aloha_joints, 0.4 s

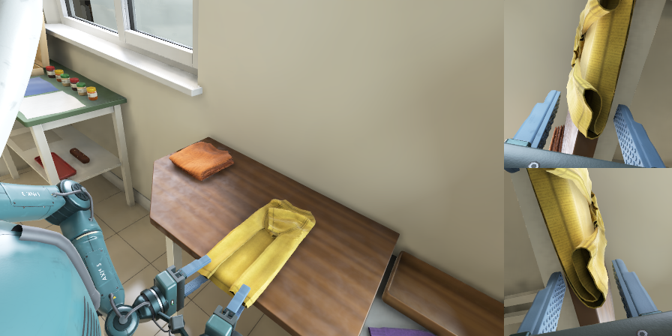R joints 48 31 -115 111 -51 -90 24, 419 -70 2, 99 15 -5, 6 -2 100, 50. L joints 49 26 -116 108 -49 -94 23, 418 52 -3, 99 -13 -5, -5 0 -100, 57. Torso joints 354. Base. Camera 97 -248 614, 70 44 -56, 60 -79 12
[0.855, 0.447, -2.026, 1.885, -0.854, -1.638, 0.395, 0.52, 0.846, 0.538, -2.000, 1.941, -0.893, -1.573, 0.413, 0.46, 0.354, 0.000, 0.000, 0.000]

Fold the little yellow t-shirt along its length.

[0.858, 0.452, -2.023, 1.900, -0.856, -1.645, 0.383, 0.47, 0.847, 0.541, -1.997, 1.954, -0.891, -1.578, 0.403, 0.40, 0.354, 0.000, 0.000, 0.000]
